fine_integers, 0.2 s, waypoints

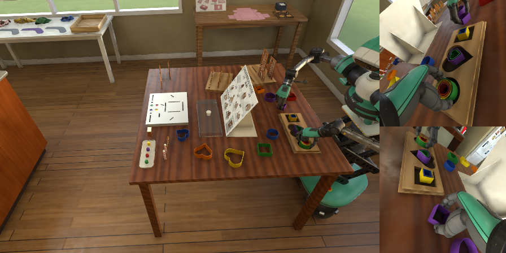R 463 -193 25, -1 2 -100, 61 79 1, 43, tips 16 17 124, 23 74 125, 7 74 125, -10 40 63, -21 39 57. L 450 174 38, 0 -1 -100, -66 75 0, 56, tips 16 -10 125, 24 -81 126, 6 -81 126, -10 -43 56, -22 -41 51. Base. Camera 1130 1071 1033, -1 -73 -68, -100 4 -3
46265,-19311,2492,-10078,-29623,-261,4258,1552,1669,12434,2348,7447,12539,650,7406,12544,-997,4049,6280,-2090,3912,5678,44988,17398,3759,11023,-29381,86,5580,1566,-1006,12464,2380,-8066,12571,625,-8107,12556,-987,-4276,5555,-2187,-4148,5062,0,0,0

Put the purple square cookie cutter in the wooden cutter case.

46280,-19293,2512,-10080,-29622,-263,2784,1628,2838,12268,2290,6927,12461,639,6726,12346,-995,4049,5932,-2007,4010,5439,44977,17384,3726,11018,-29380,82,5892,1567,-867,12460,2373,-8208,12566,625,-8242,12546,-1003,-4256,5569,-2149,-4149,5064,6,-3,0
